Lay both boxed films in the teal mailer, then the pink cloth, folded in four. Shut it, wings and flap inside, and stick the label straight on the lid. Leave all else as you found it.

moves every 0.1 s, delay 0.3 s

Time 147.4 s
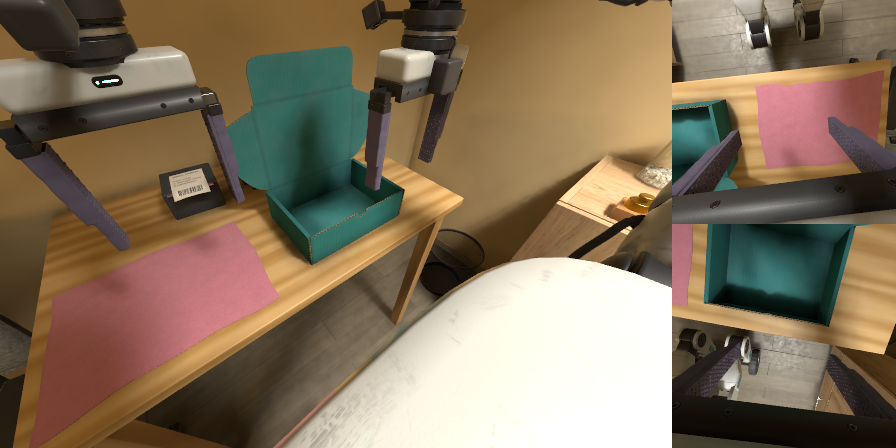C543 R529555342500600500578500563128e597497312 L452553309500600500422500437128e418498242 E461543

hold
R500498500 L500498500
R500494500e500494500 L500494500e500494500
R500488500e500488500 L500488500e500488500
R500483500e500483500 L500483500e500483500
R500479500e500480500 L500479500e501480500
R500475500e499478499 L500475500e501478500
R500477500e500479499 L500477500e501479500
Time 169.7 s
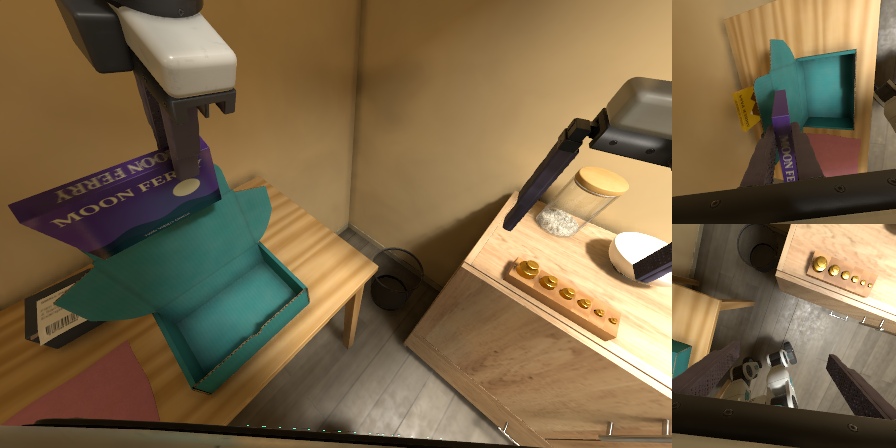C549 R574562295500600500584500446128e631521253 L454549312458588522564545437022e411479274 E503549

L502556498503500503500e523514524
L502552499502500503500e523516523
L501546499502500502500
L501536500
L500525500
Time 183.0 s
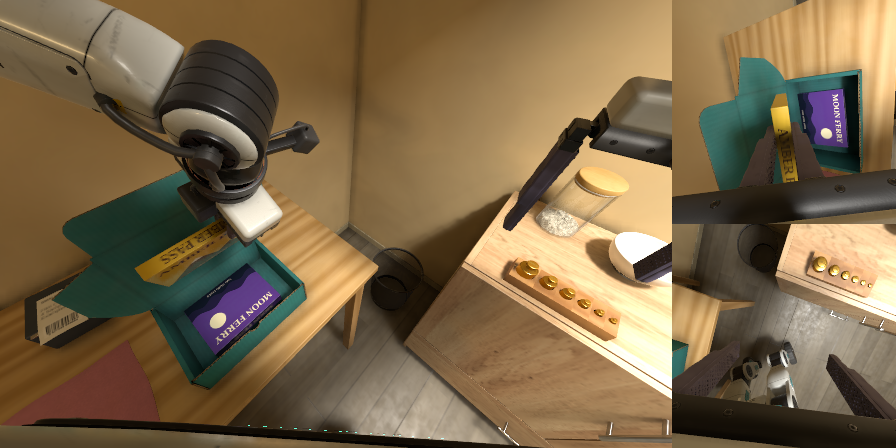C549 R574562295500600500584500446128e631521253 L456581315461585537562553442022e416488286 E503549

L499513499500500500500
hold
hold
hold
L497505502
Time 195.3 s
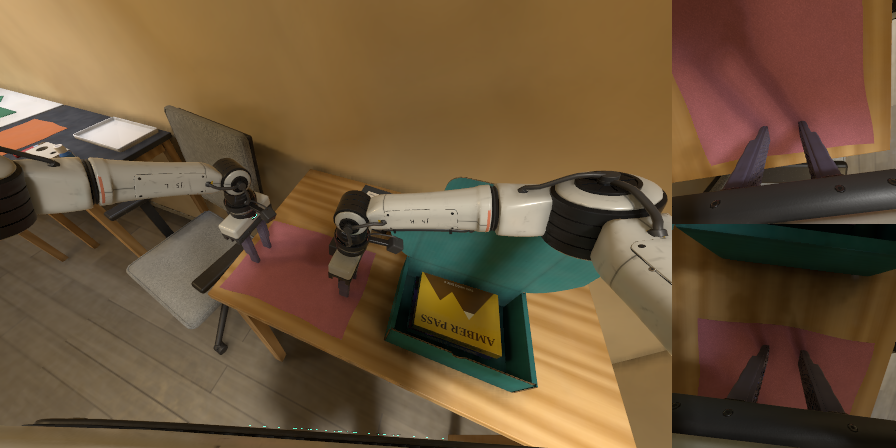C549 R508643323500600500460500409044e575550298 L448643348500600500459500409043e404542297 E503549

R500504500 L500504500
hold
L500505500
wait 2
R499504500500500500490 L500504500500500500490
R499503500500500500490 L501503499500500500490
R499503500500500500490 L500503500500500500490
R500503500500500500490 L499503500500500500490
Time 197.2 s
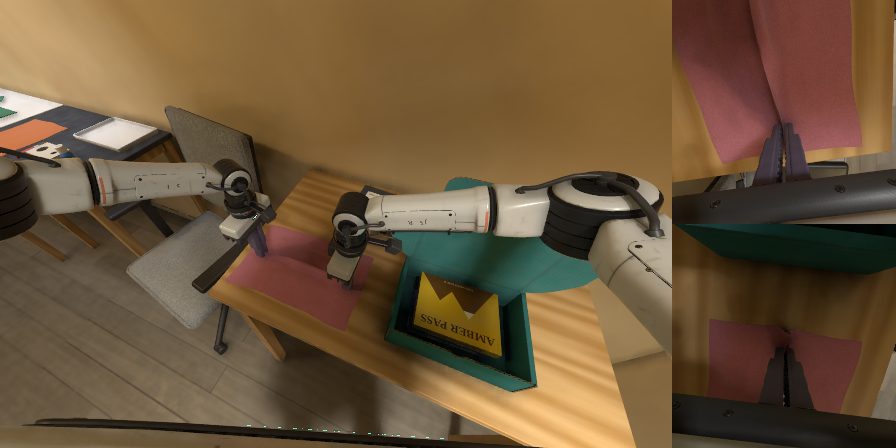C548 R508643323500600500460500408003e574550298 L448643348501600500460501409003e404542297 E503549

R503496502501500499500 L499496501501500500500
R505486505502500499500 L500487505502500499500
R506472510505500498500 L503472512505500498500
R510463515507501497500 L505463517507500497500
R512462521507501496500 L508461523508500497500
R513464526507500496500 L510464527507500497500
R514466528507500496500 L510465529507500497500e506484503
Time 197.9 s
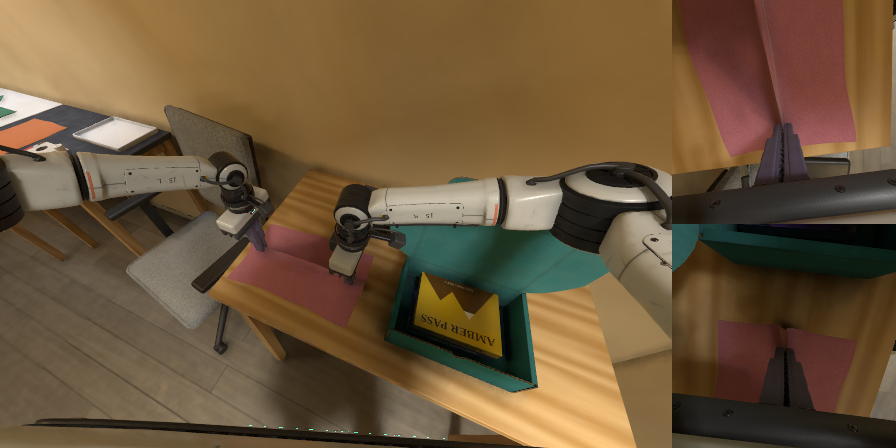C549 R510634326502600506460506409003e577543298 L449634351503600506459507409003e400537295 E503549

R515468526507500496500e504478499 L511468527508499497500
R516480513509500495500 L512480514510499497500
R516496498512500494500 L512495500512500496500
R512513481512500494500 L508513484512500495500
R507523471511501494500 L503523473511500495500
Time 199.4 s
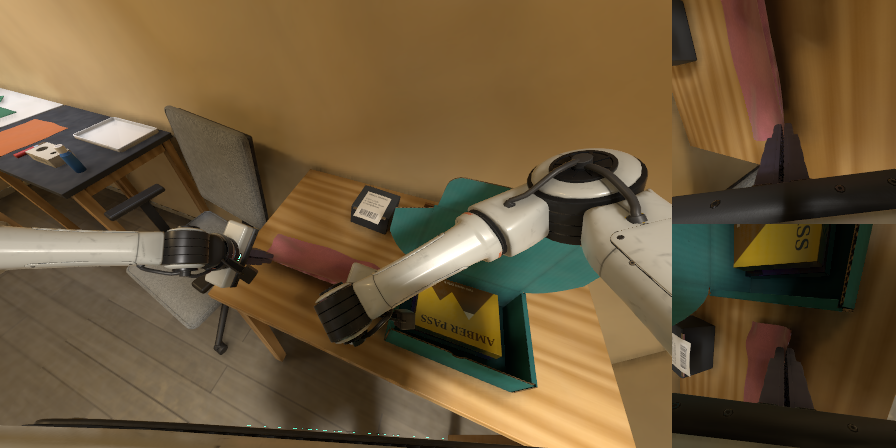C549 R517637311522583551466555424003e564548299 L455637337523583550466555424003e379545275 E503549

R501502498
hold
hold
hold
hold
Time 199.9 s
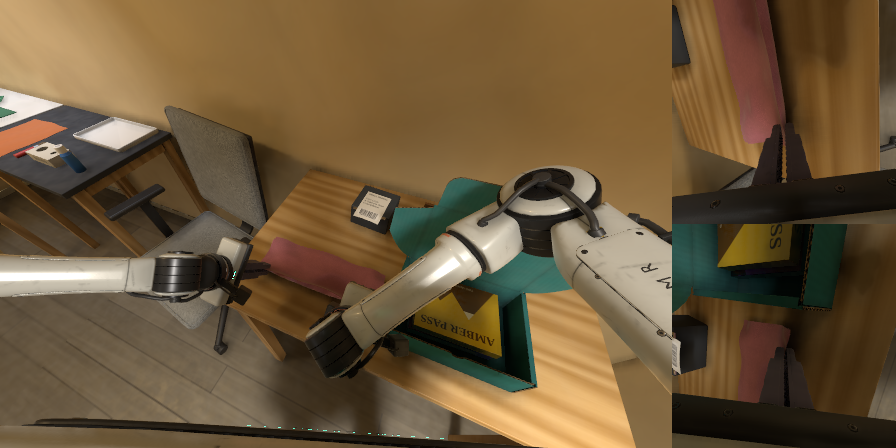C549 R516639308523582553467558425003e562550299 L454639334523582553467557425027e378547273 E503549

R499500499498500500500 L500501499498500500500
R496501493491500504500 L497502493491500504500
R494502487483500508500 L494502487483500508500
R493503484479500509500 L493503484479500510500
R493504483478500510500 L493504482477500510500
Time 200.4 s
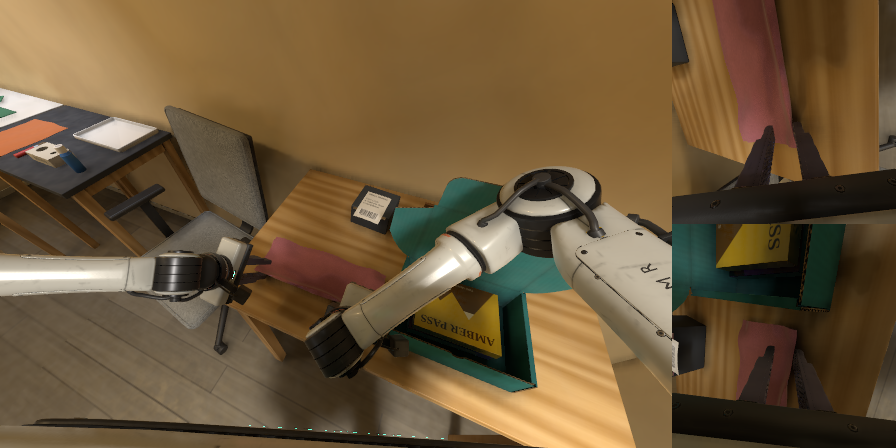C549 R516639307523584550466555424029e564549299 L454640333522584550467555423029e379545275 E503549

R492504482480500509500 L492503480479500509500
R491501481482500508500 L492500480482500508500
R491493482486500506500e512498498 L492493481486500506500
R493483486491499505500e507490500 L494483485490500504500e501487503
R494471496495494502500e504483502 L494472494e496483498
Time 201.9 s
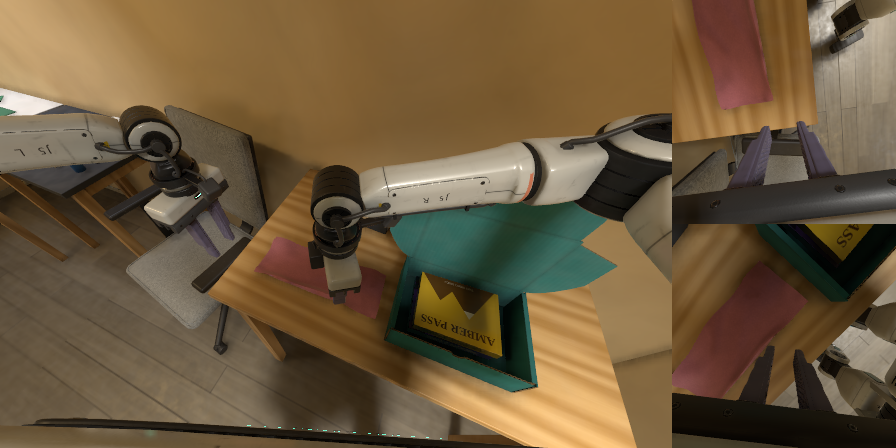C549 R500616308501600501529501404039e572535300 L434605333501600501461501408039e383523279 E503549

R485508527500469500500 L490484511500499501500
R486515525500471500500 L495492506
R488521522500474500500 L498497502
R492522516501481500500
R495520509501488501500
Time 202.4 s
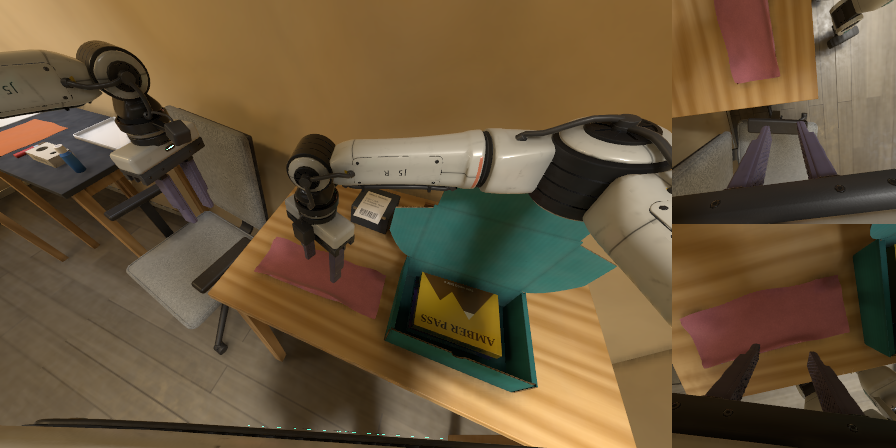C549 R492617323500600500578500437071e561538300 L426593342500600500463500407039e384519280 E503549

R497512504501494501500
hold
hold
hold
R502507503500500500500
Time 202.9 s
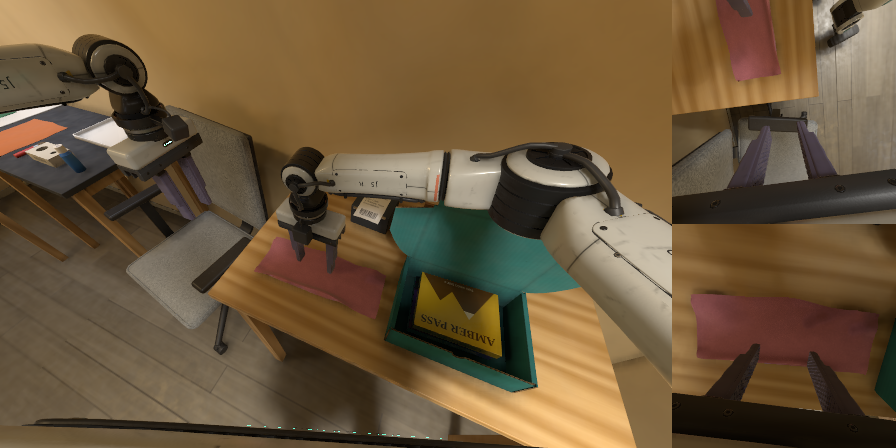C549 R488626329500600500591500460071e556543300 L426592342500600500463500407039e384519280 E503549

R503514505500499500500
R504523507500498500500
R505528508500497500500
R503527505
R502523502
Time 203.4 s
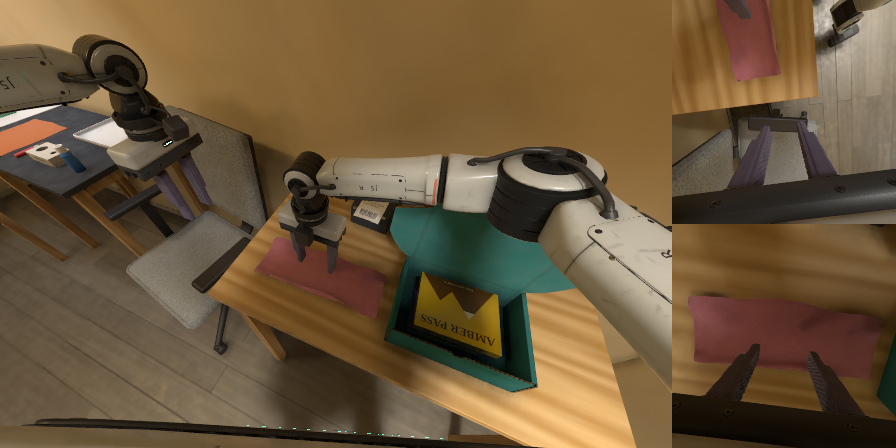C549 R489630330500600500592500460071e555546300 L426592342500600500463500407039e384519280 E503549

R500517501
R500512500500500500482
R500506500
R500502499500500500490
R500503500500500500490
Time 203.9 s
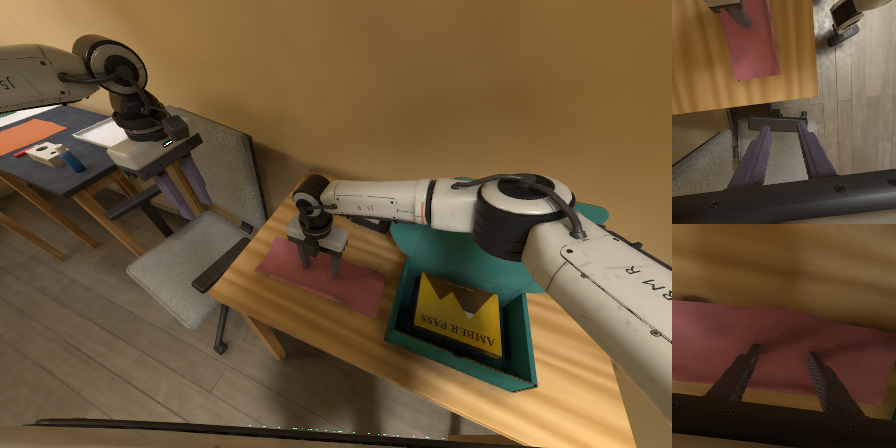C549 R490642332500600500593500463071e553552298 L426592342500600500463500407039e384519280 E503549

R500503500500500500490
R501503500500500500490
R501503499500500500490
R501503499500500500490
R501503500500500500490
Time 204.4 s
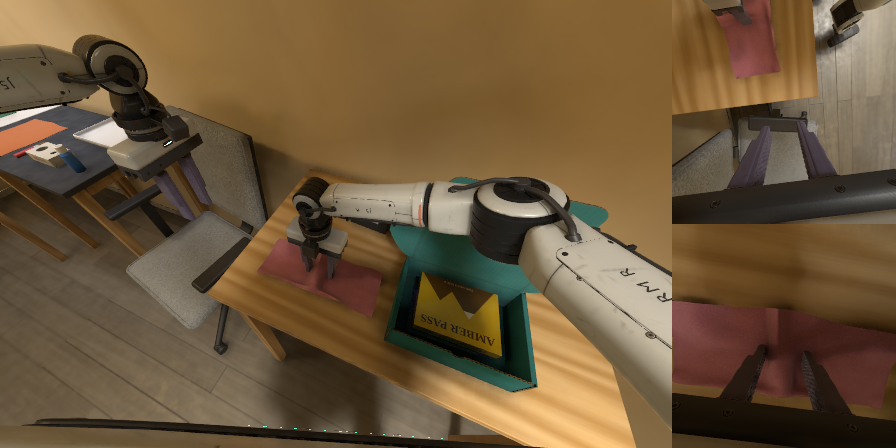C548 R490643332500600500593500463059e553552298 L426592342500600500463500407039e384519280 E503549

R501503500500500500490
R500503500500500500490
R500503500500500500490
R501503499500500500490
R501503499500500500490
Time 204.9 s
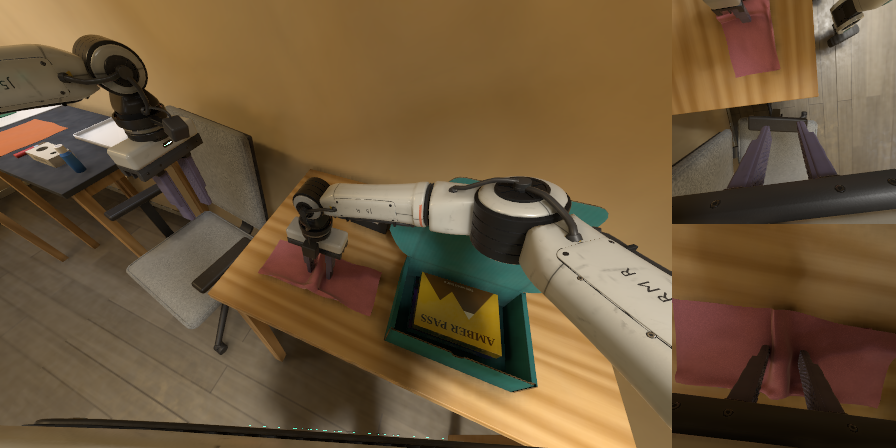C548 R490643332500600500593500463048e553552298 L426592342500600500463500407039e384519280 E503549

R500503499500500500490
R500503499500500500490
R500503499499500500490
R501503499499500500490
R501503500500500500493
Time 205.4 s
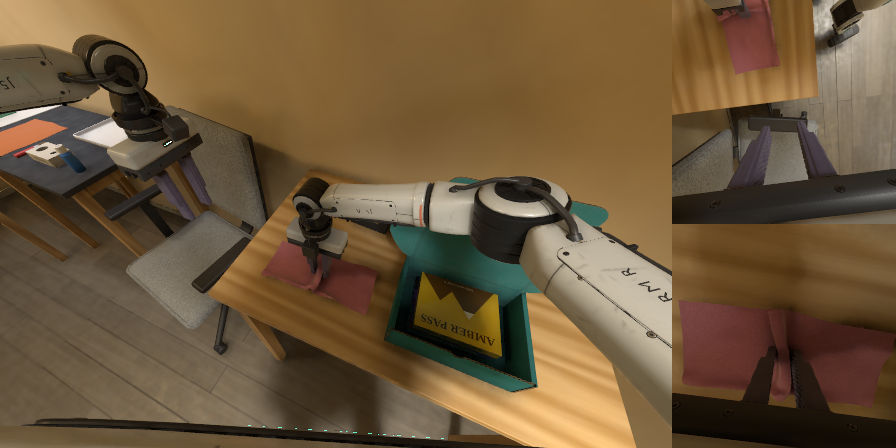C548 R490643332500600501593500463023e553552298 L426592342500600500463500407039e384519280 E503549

R501503500500500500493
R501503500500501500495
R501503500500501500495
hold
hold
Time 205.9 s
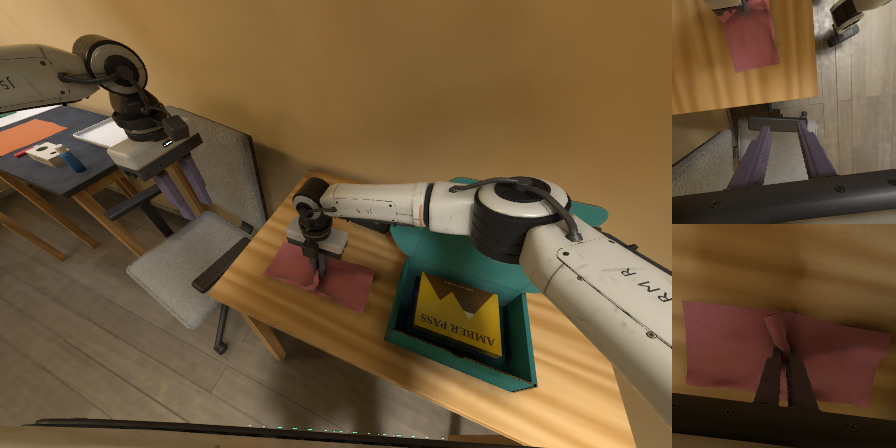C548 R490643332500600500593500463008e553552298 L426592342500600500463500407039e384519280 E503549

R501492500
R501480500
R501465500
R502455499
R503451499
R505452498
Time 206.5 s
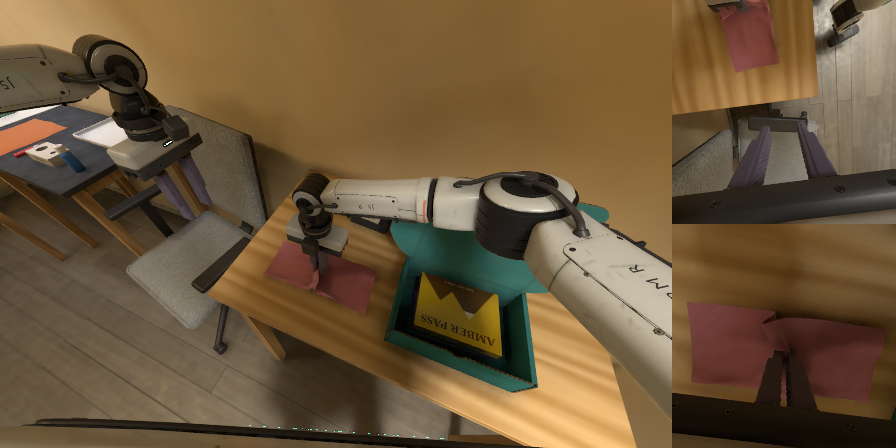C549 R490637332500600500593500462007e556547299 L426592342500600500463500407039e384519280 E503549

R507452497
R508452497
R510453496
R513455494
R522462490500500501500
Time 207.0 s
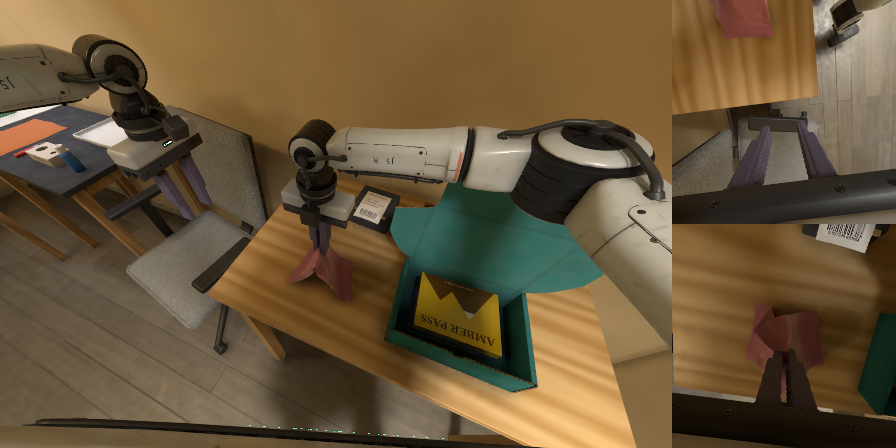C549 R493610331499600501593501462007e562533300 L426592342500600500463500407039e384519280 E503549

R530469486
R537477483500500502490
R539483481500500502500
R538487481500500502500e544492484
R534489483500499502500
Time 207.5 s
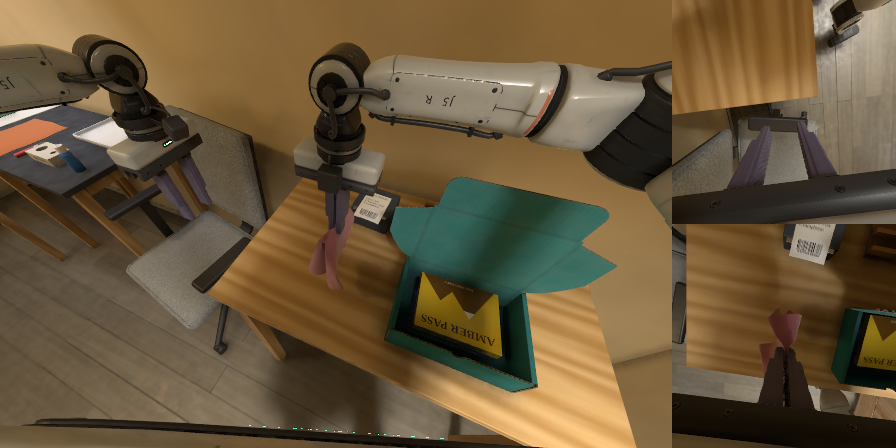C549 R505589326498600502593503462004e579523297 L426592342500600500463500407039e384519280 E503549

R526492487
R518495491499500501500
R509497496
R503499499
R500500500
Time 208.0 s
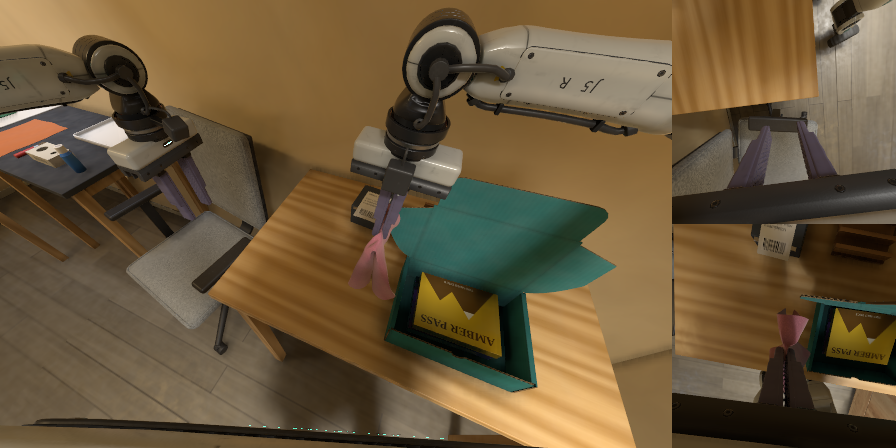C548 R522583317494600503593507463003e598521289 L426593342500600500463500407039e384519280 E503549

hold
hold
hold
hold
hold
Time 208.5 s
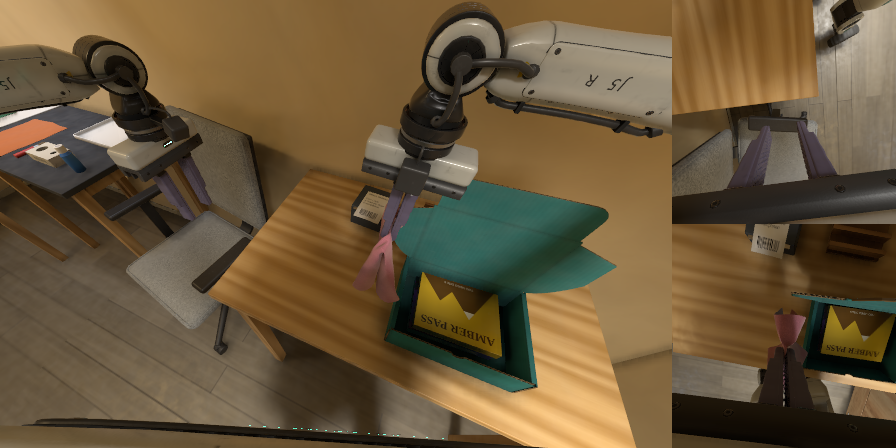C549 R524582316493600502593507463003e599521289 L426593342500600500463500407039e384519280 E503549

hold
hold
hold
hold
hold
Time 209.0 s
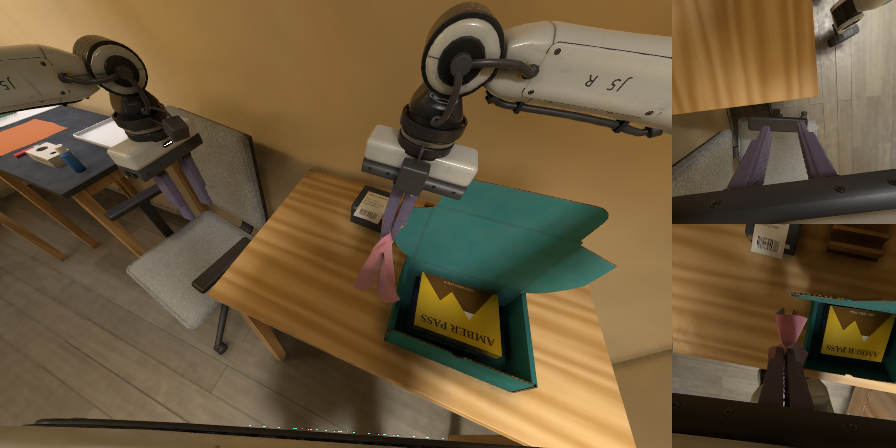C549 R524582317493600502593507463003e599521289 L426593342500600500463500407039e384519280 E503549

hold
hold
hold
hold
hold
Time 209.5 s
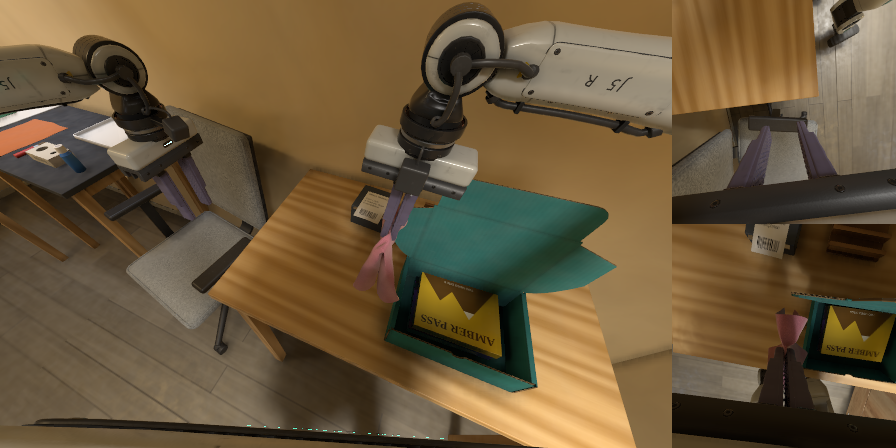C549 R524582317493600502593507463003e599521289 L426593342500600500463500407039e384519280 E503549

hold
hold
hold
hold
R499509501501500502500
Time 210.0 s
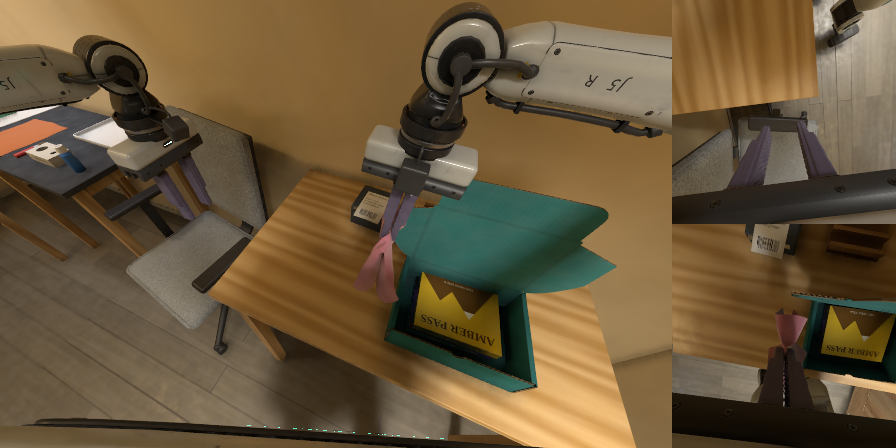C549 R524582317493600502593507463003e599521289 L426593342500600500463500407039e384519280 E503549

R499519502502500504500
R508526498502500506500
R520526495503500507500
R531520490503500507500
R537513487502500506500
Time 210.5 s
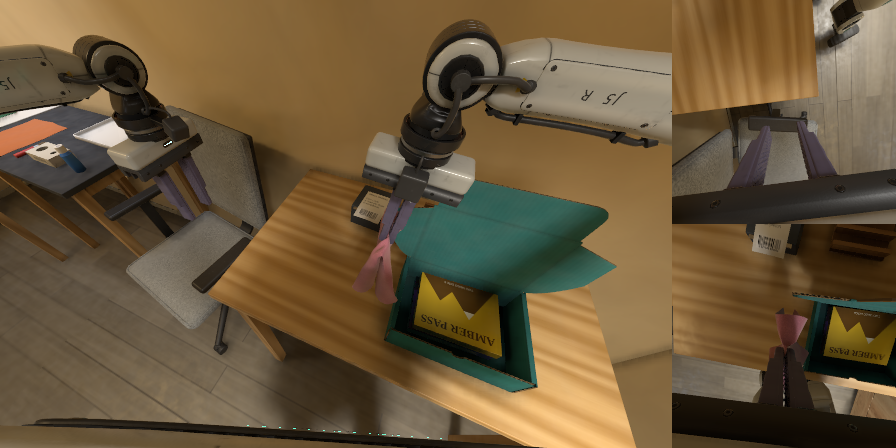C549 R524588317490599504592511463003e603526287 L426593342500600500463500407039e384519280 E503549

R539512486502500505500
R538514487502500505500
R537518487502500506500
R535522487502500506500
R533524487502500506500
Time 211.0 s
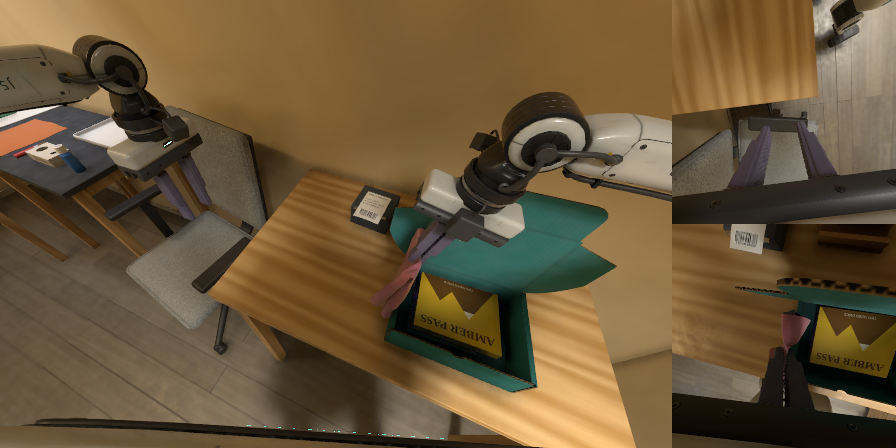C549 R542597311478597509590524464003e625534266 L426593342500600500463500407039e384519280 E503549

R532525487503500507500
R532525487503500507500
R532525487503500507500
R532526488503500508500
R532526488503500508500
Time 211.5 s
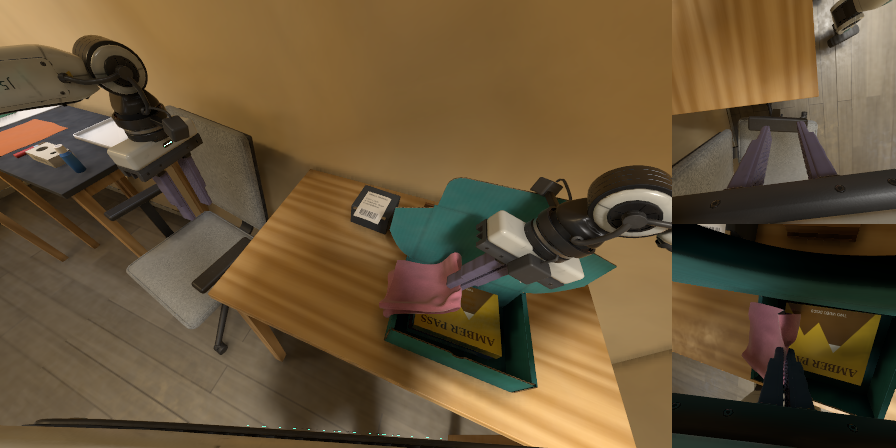C549 R561610304465593514586537465003e637539238 L426593342500600500463500407039e384519280 E503549

R529523489503500507500
R526520490503500507500
R520516492503500505500
R514512494502500504522
R507506497
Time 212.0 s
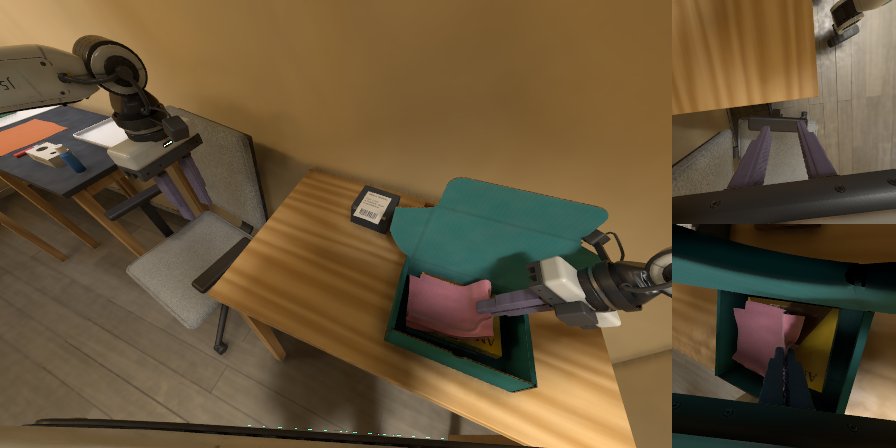C549 R577623297452586519580551468003e638537220 L426593342500600500463500407039e384519280 E503549

hold
R500500500
R501498499
R504490498
R506478497499501499500
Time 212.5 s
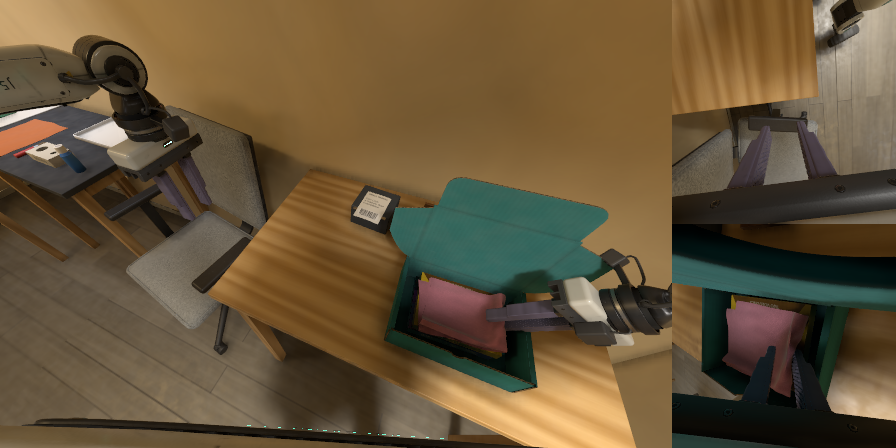C549 R583628295448583521577556469025e638536218 L426593342500600500463500407039e384519280 E503549

R506467495496506495500e499496481
R504462493492512490500e498498484
R501466493489516487500
R498473494487519486500
R496476494487520485500
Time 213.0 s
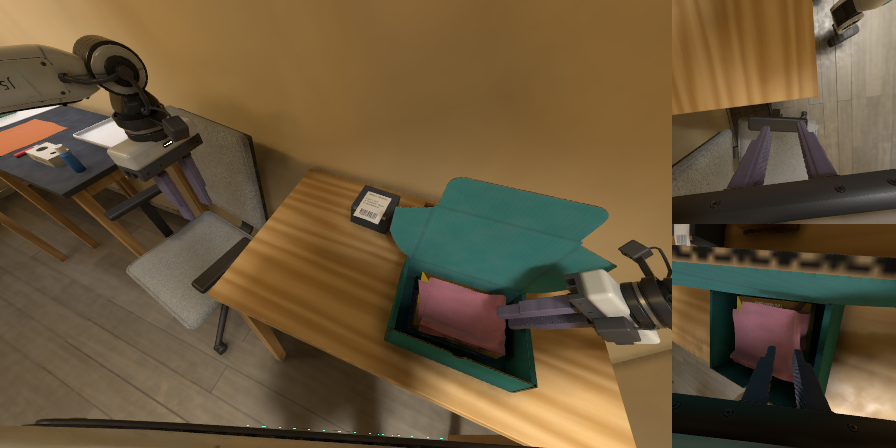C549 R585616293454586520577550462025e637534211 L426592342500600500463500407039e384519280 E503549

R496476494488519485500
R496478493488518486500
R496481494489516488500
R497485495492512490500
R498489496494509493500
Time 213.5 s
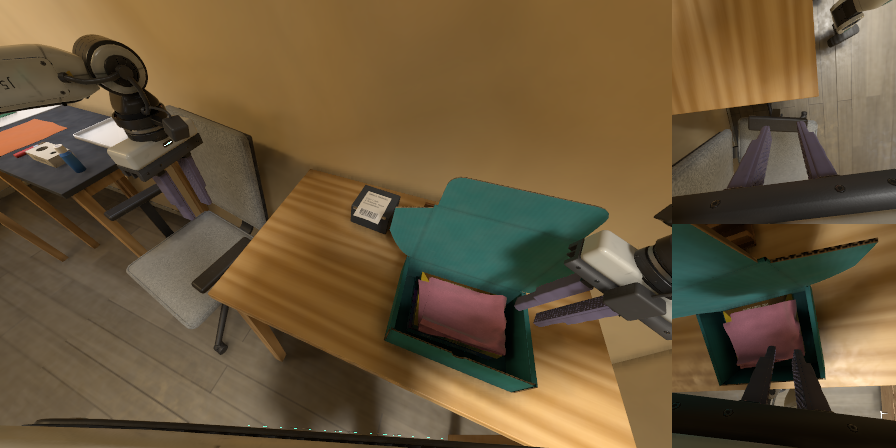C549 R584601290486598510567517428025e638535225 L426593342500600500463500407039e384519280 E503549

R498494498
hold
R500500500500500500500
hold
B499500499
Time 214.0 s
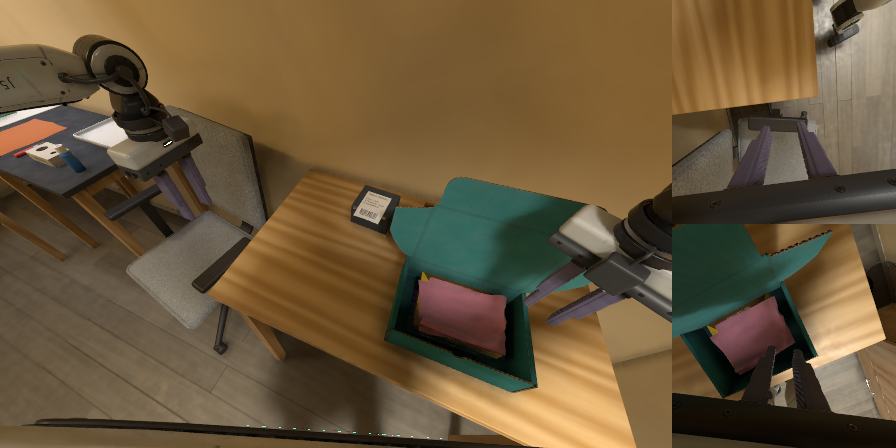C549 R583595288500600500555500417025e637536236 L426593342500600500463500407039e384519280 E503549

B492500490
B478500473
R501500497 L502499499 B464501456
B454502444
R501499498500501500500 L501498499 B450503440
B452503442
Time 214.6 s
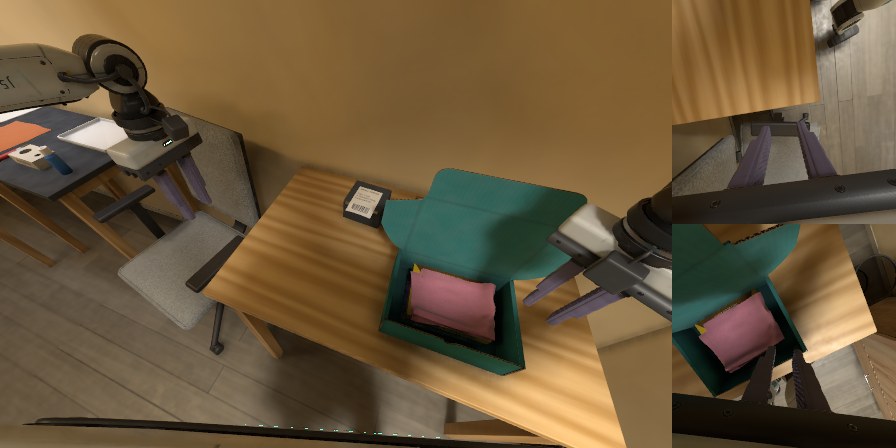C549 R583595287500600500555500416025e637536236 L426593342500600499463499407039e384519280 E503549

R499500501500500500500 B459502451
B472501465
B487501483
L499502502 B498500489
R498500503 L498502502 B502500480
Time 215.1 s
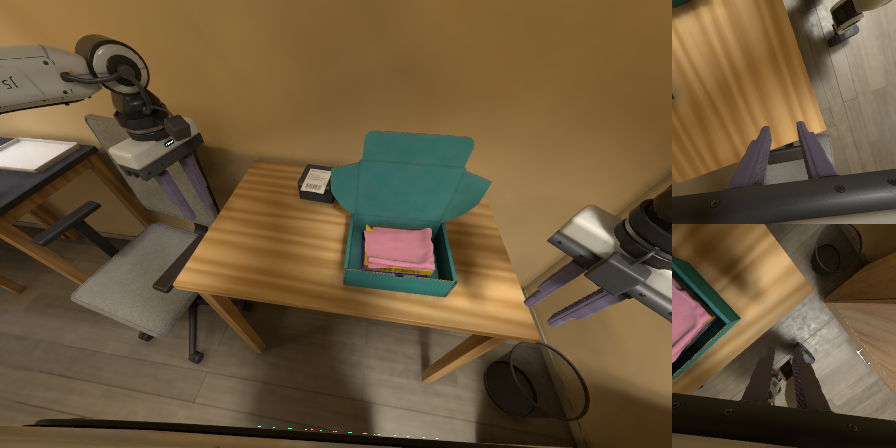C548 R583595288500600501555501416025e637536237 L427592342500600500463500407039e384519281 E503549

R500500500 B502500468
L502499499 B500500468
B499500481
R499500501 L499501499
L498501500
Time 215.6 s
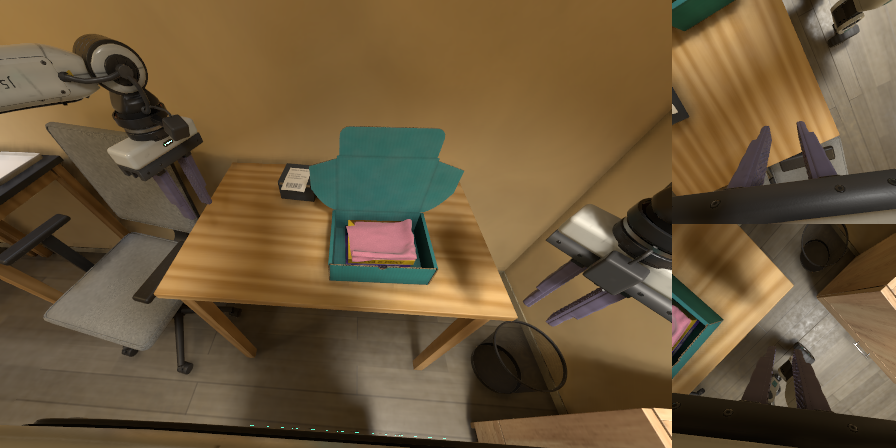C549 R583595288500600500554500416025e637536236 L426592342500600500463500407039e384519280 E503549

hold
hold
R498496510501501500513 L508495503500499500500
R495490523501503500500 L516491507501498500500
R494485536502506500500 L525486512502497500500
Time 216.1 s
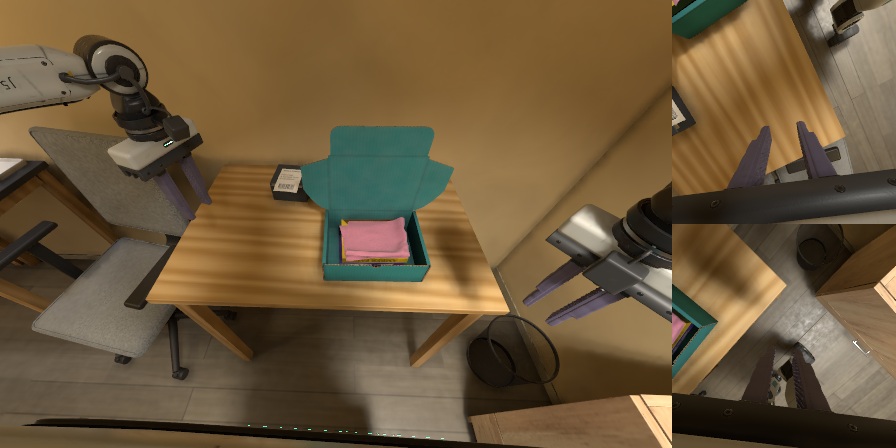C549 R583595288500600500555500416025e637536237 L426593342500600500463500407039e384519280 E503549

R492481545503509500500 L532482516503495500500
R490478548504510500500 L535480517504494500500
R490477549504511500500 L535480517504493500500
R490477549505512501500 L534480517504493499500
R489479549506513501500e481488531 L534480517505493499500
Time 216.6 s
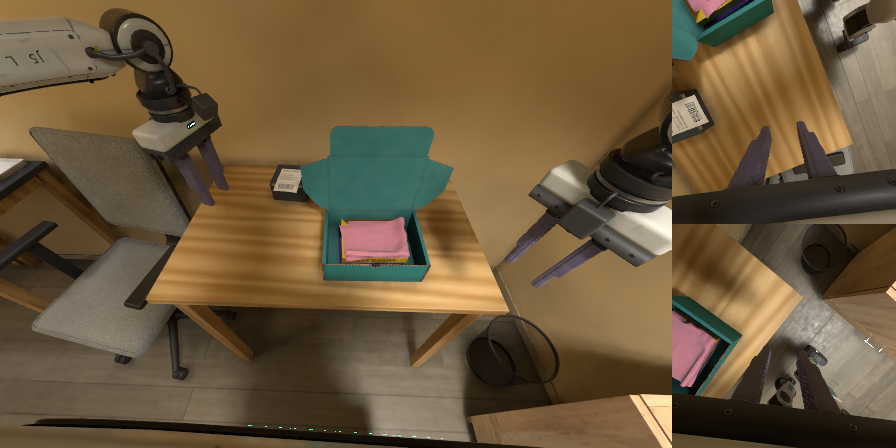C549 R579586308500600504543504410038e632535254 L440585349500600504470504405039e394515287 E503549

R489482550506513501500 L535482518505492499500
R489485552506513501500 L536484519505492499500
R489489553505513502500 L537488520505493498500e532491511
R489492553505512502500 L537492520505493498500
R490496554505511501500 L537496521504493499500
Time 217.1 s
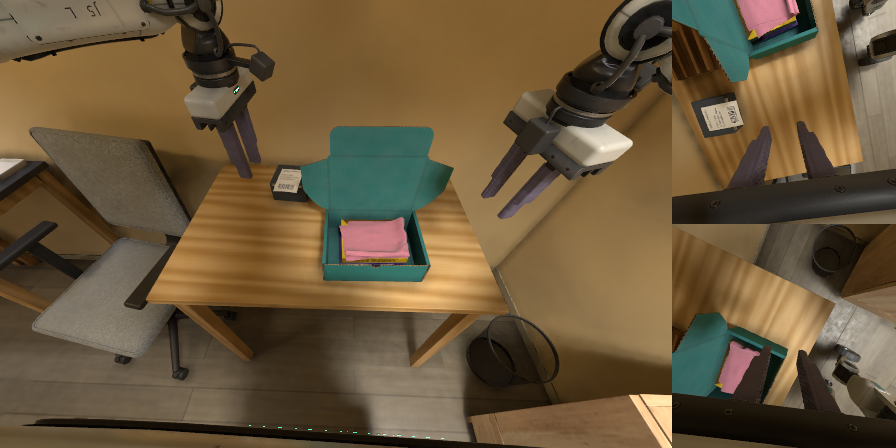C548 R573575335500599512520512403038e620530273 L460574358500599512484512402039e409510295 E503549

R490499553505510501500 L537501521504494499500
R491505549504507501500 L533507520504495499500
R493509542503504501500 L526512517503496499500
R495513530503502500500 L516515513502498499500
R497515518 L508515507
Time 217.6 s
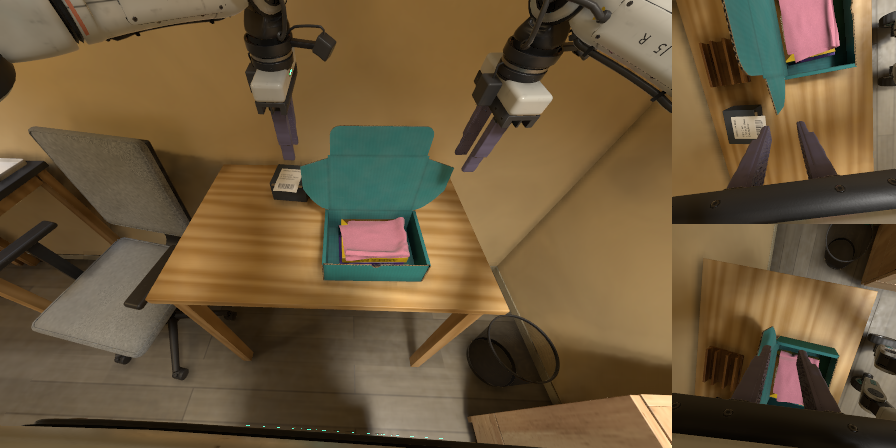C549 R567574363500598518501518402038e602528288 L480573369500598519497519402039e429510301 E503549

R500510508 L503508503
hold
R501501500
R500501500
hold
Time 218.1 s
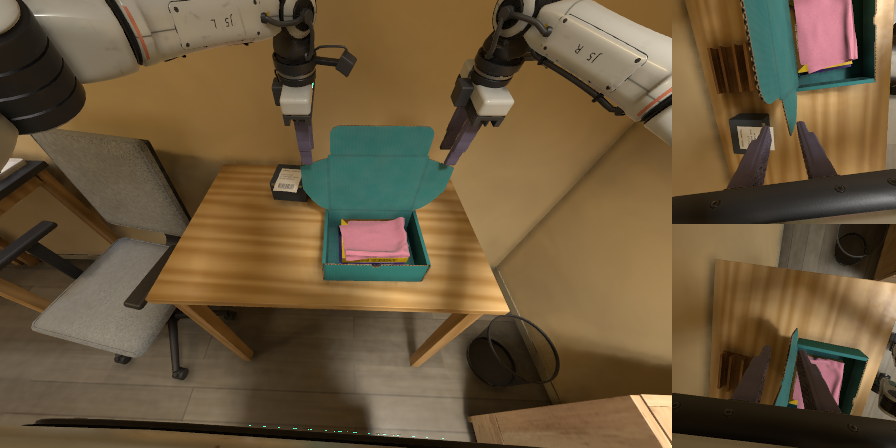C549 R565579372500598520499520402038e596529292 L484579373500598520499520402039e435513303 E503549

hold
R500506500497500500500 L500507500498500500500
R500514499494500500500 L500514499494500500500
R500523499491500500500 L501522499490500500500
R501526499489500500496 L502526499489500500496
R501521500490500500500 L501523499491500500500
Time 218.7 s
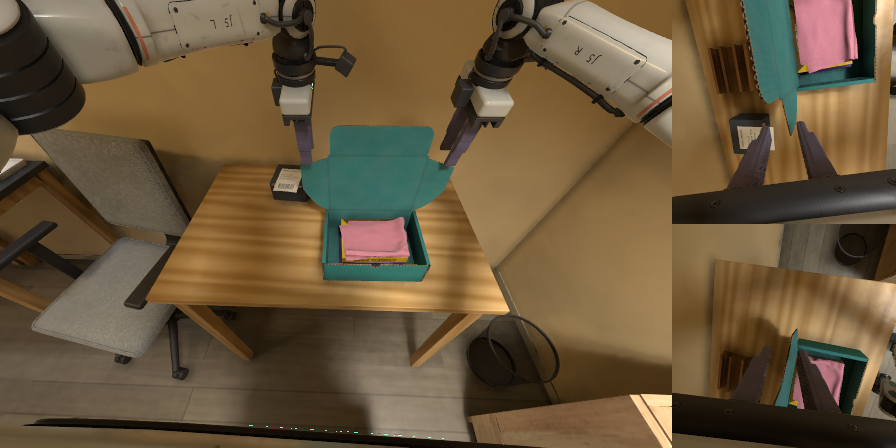C548 R565581372500598518499518402038e593530293 L484581373500598518499518402039e437516304 E503549

R500514500494500500500 L500515499494500500500
R500507499497500500496 L500506499
hold
R500500500500500500496 L500500500500500501500
hold
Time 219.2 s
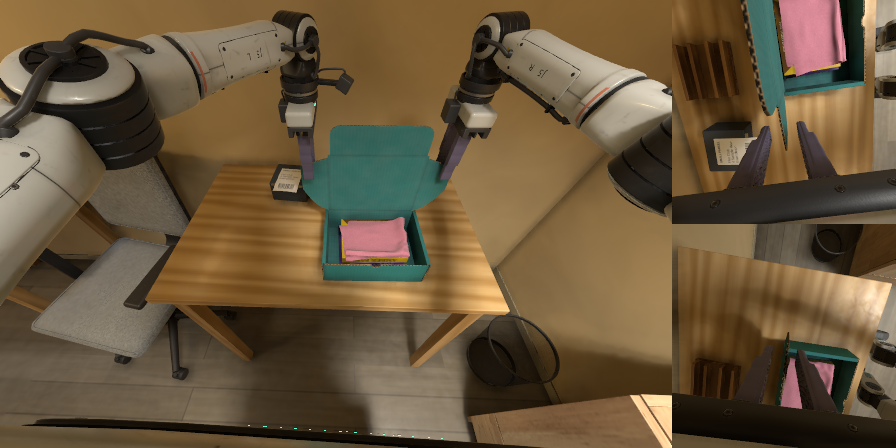C549 R566591372500600502499502400030e581532297 L485591373501600502499502400039e448525305 E503549

R500500501501500500496 L500501500500500500496
L500500500
R500500500500500500496 L500499500500500500496
hold
R500500500500500500496 L501500500500500500496
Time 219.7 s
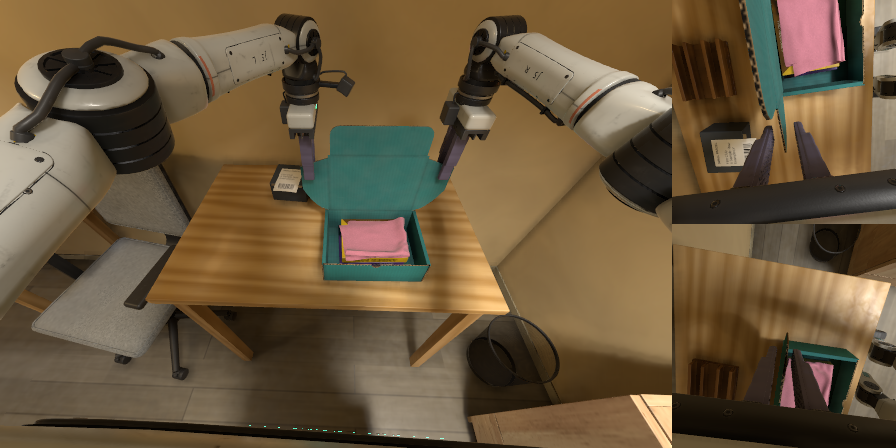C549 R566591372500600502499502400022e582532297 L485591373500600502499502400031e448525305 E503549

hold
R500499500500500500496 L500500500500500500496
hold
R500500500500500500497 L500501500500500500496
hold
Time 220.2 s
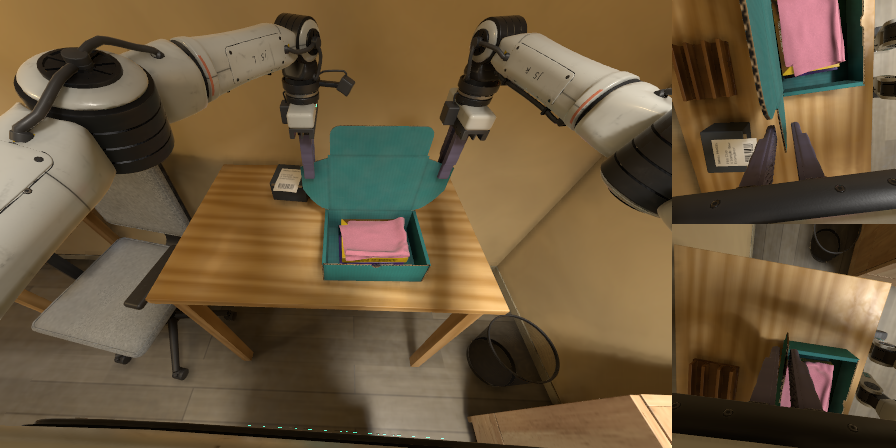C549 R566591372500600502499502400010e582532298 L485591373500600502499502400018e449525305 E503549

R500500500500500500497 L500500500500500500496
hold
L500500500500500500497
hold
L500500500500500500497
